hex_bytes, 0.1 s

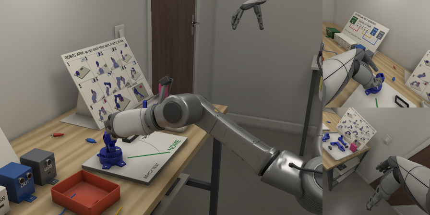R 399 243 1640, 0 100 0, -98 0 21, 104, tips 9 -10 133, 25 112 135, 6 113 135, -11 113 131. L -117 399 887, -28 54 80, 94 -2 34, 11, tips 15 -31 134, 16 -71 135, 7 -47 80, -11 -43 71. Camera 545, 0 36 93, 100 0 0

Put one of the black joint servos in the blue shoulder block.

7FE8048028008008000008008008008008008008008008008008008008D78A987B83C7A67CAFC68018118008007F07FF800800800800800800
